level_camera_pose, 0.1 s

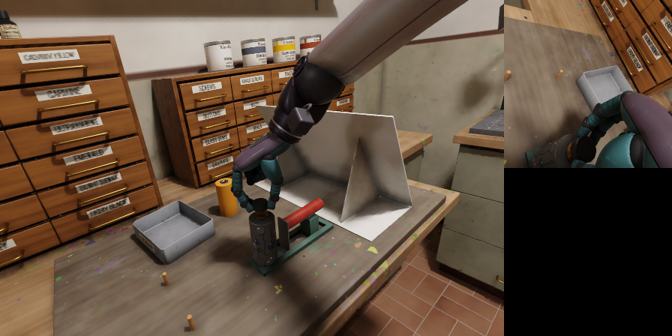R -13 240 406, 2 100 1, -98 2 20, 22, tips 15 27 124, 24 64 125, 6 63 125, -11 42 56, -22 41 51. Base. Camera 1266, -4 38 92, 99 11 0
R497560352502600501402502520022t500500500i500500500m500500500r500500500l500500500 B500500500

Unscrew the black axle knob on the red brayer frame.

R496560352501600500409500458007t500516496i499492498m500492497
